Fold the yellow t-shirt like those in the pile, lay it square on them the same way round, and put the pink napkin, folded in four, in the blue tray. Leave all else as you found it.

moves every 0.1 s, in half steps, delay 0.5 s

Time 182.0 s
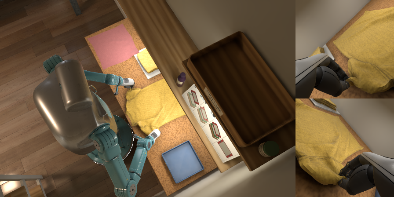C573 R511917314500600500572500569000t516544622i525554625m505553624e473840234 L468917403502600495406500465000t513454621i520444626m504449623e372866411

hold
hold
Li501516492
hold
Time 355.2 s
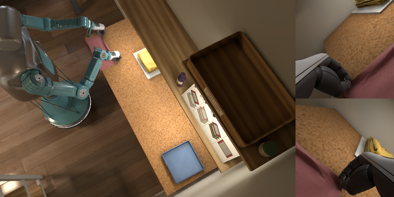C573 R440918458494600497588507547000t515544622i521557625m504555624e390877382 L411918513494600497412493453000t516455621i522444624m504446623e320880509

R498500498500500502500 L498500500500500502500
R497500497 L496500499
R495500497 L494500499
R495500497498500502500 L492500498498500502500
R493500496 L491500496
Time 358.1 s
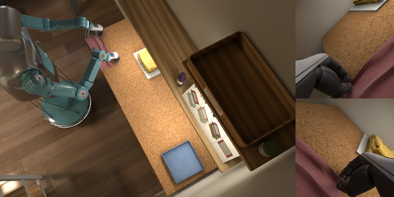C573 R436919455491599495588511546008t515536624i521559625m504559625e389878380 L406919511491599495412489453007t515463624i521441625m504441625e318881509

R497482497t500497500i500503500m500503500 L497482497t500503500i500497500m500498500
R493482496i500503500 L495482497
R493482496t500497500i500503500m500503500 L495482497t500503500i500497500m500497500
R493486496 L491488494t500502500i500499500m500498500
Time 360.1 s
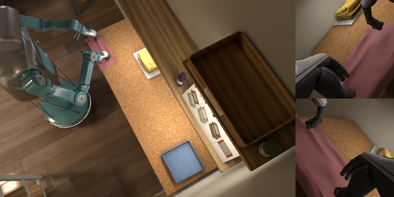C573 R418914454493599493573510567030t515524624i521570625m504570625e387881372 L395914497490599498403490477030t515476624i521431626m504430626e309884511

R495512497 L495514497
R496512499 L497512497
R498510500 L498510500
R498508498 L498508500
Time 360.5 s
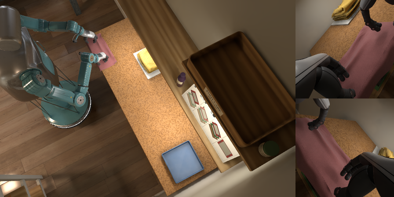C573 R415916452493599493573510568031t515524624i521570625m504570625e384882370 L392916495489599498403489478031t515476624i521431626m504430626e306885510

R497504497 L496504499
R495502497 L497500497
R495500497 L495500497
R495500497 L493500496
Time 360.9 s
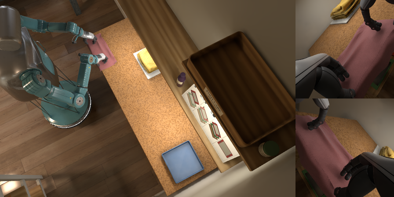C573 R414918451493599493573510568031t515524624i521570625m504570625e383883369 L391918494489599498403489478031t515476624i521431626m504430626e304886510

R493500496 L493500496
R493500496 L493500496
R493500496 L493500496
R495500497 L495500497
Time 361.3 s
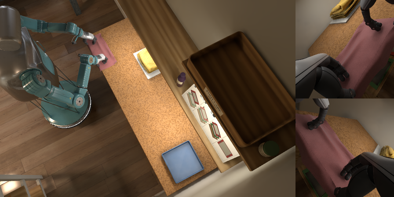C573 R413919451493599493573510568031t515524624i521570625m504570625e383883368 L390919494490599498403489478031t515476624i521430626m504430626e303886510

R494500499 L497500497
R496500499 L496502499
R496500499
L498500500
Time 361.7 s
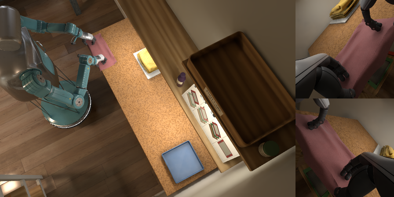C573 R412919450493599493573510568031t515524624i521570625m504570625e382883367 L389919493490599498403489478031t515476624i521430626m504430626e302886509

hold
hold
L500502500
R500502500 Li500500499
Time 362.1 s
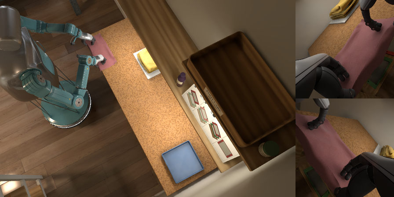C573 R411919450493599493573510568031t515524624i521570625m504570625e381884366 L388919493490599498403489478031t515476624i521430626m504430626e301886509

hold
R500502500 L500504500
R498502500 L498504500
R497502497 L497502497i500500501
R495502497 L495502497
R495502497 L493502496m500501500
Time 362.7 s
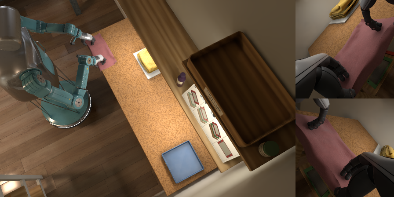C573 R410919450493599493573510568031t515524624i521570625m504570625e381884366 L388919493490599498403489478031t515476624i521430626m504430626e301886509

R493502496500500502500 L493504496
R491502496 L493504496
R493502496 L493504496
R493502496 L491504496i500501499
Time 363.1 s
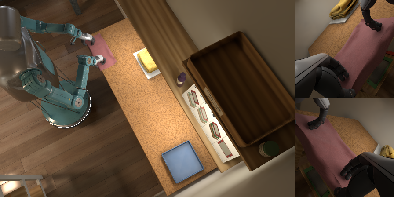C573 R410920449493600493573510568031t515524624i521570625m504570625e381884366 L387919493490599498403490478031t515476624i521430625m504430625e301886509

R493502496i500499500
R495502497 L494504499
L496502499
Lm500499500
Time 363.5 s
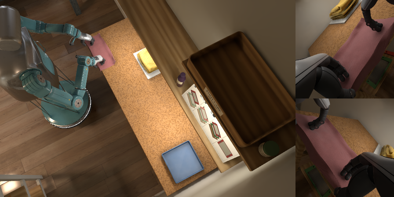C573 R409920449492599493573510568031t515524624i521570625m504570625e380884365 L386919492490599498403490478031t515476624i521429626m504430625e300887509

hold
hold
R498502498 L498502500i500501501
R497502497 L497502497
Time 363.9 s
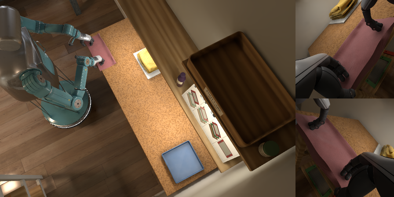C573 R407920448492599493573510568031t515524624i521570625m504570625e380884365 L385920491490599498403490478030t515476624i521430625m504431625e299887509

R495502497i500498500
R495502497 L495504497
R495502497 L493504496
R495502497 L493504496
R495502497 L495504497
R495502497 L495504497i501501499
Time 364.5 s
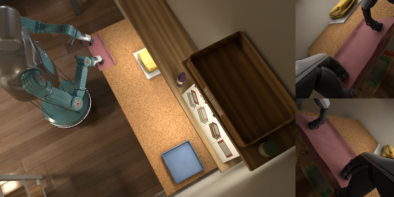C573 R407920448492599493573510568031t515524624i521570625m504570625e380884364 L385919491490599498403490478031t515476624i521430626m504430625e299887509

R497498497 L496500499
R498494500i499500500 L498496500
R502490500 L500490500
R502486500i500501500 L500486500i499499500
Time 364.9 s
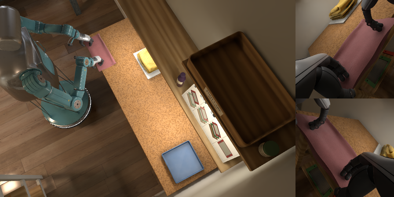C573 R406920447492599493573510568030t515524624i521569625m504570625e379885364 L384919491490599498403490478031t515476624i521430626m504430625e298887509

R502486500 L500486500
R500486500 L500488500
R500488500 L502488500
R500492500 L500490500
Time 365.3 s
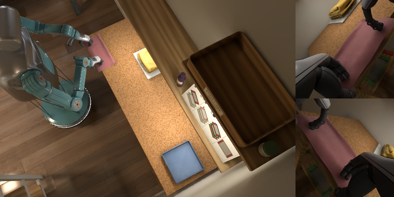C573 R405919447492599493573511568030t515524624i521569625m504570625e379885363 L383919490489599498403489478030t515476624i522431625m504430625e298887509

hold
hold
hold
R501496504500498500500t500499500i500501500m500501500 L501500496501500496500t501502500i500499500m500499500
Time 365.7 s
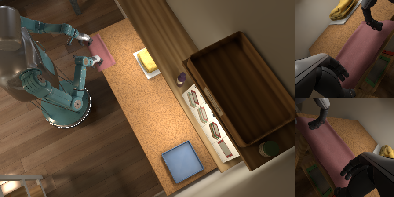C573 R405916447492599493573511568030t515524624i521570625m504570625e379884364 L383917490490599498403489478031t515476624i521430625m504430625e298887509

R505494507 L502500492502500490500t501503500i500498500m500498500
R506492510502498498500 L503502488503500486500
R506490510502496498500t501499500i500501500m500501500 L502502484504500482500t500502500i500497500m500498500
R508488512500496498500 L502502482505500479500
R511486513500496498500t500499500i500501500 L502502480505500477500t500502500i500498500m500498500
